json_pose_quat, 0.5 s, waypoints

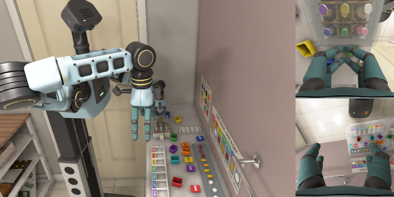R 363 -306 456, 0 0 -100, 0 100 0, 112, tips 19 -66 131, 19 66 131, -19 66 131, -19 -66 131. L 339 368 57, 0 -1 -100, -99 -13 0, 0, tips 19 7 128, 19 -7 128, -19 -5 130, -19 6 130. Base. Camera 471 -840 831, -15 87 -46, 99 14 -5
{"right": {"position": [0.363, -0.306, 0.456], "rotation": [0.001, -0.001, -1.000, -0.001], "gripper": 0.112, "thumb": [0.019, -0.066, 0.131], "index": [0.019, 0.066, 0.131], "middle": [-0.019, 0.066, 0.131], "ring": [-0.019, -0.066, 0.131]}, "left": {"position": [0.339, 0.368, 0.057], "rotation": [0.001, 0.752, -0.659, 0.003], "gripper": 0.000, "thumb": [0.019, 0.007, 0.128], "index": [0.019, -0.007, 0.128], "middle": [-0.019, -0.005, 0.130], "ring": [-0.019, 0.006, 0.130]}, "base": [0.000, 0.000, 0.000]}

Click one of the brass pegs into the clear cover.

{"right": {"position": [0.364, -0.304, 0.456]}, "left": {"position": [0.339, 0.370, 0.060], "rotation": [0.000, 0.753, -0.658, -0.001], "gripper": 0.020, "thumb": [0.019, 0.019, 0.131], "index": [0.019, -0.018, 0.131], "middle": [-0.019, -0.017, 0.131], "ring": [-0.019, 0.017, 0.131]}}
